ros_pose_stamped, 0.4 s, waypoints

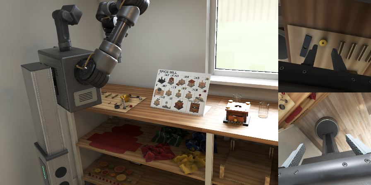R 316 -19 468, 0 0 -100, 0 -100 0, 110. L 433 675 80, 0 0 -100, 94 34 0, 38. Base. Camera -431 -1274 755, 56 77 -33, 79 -60 -6
right_pose: {position: {x: 0.3161, y: -0.0188, z: 0.4677}, orientation: {x: 1.000, y: 0.000, z: 0.000, w: 0.000}}
right_gripper: {position: 0.1100}
left_pose: {position: {x: 0.4329, y: 0.6753, z: 0.0797}, orientation: {x: 0.575, y: 0.818, z: -0.002, w: 0.001}}
left_gripper: {position: 0.0383}
base: {forward: 0.0000, left: 0.0000, turn_left: 0.000}

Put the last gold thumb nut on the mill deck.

right_pose: {position: {x: 0.3163, y: -0.0193, z: 0.4676}, orientation: {x: 1.000, y: 0.000, z: 0.000, w: 0.000}}
left_pose: {position: {x: 0.4287, y: 0.6707, z: 0.0237}, orientation: {x: 0.577, y: 0.817, z: 0.002, w: -0.002}}
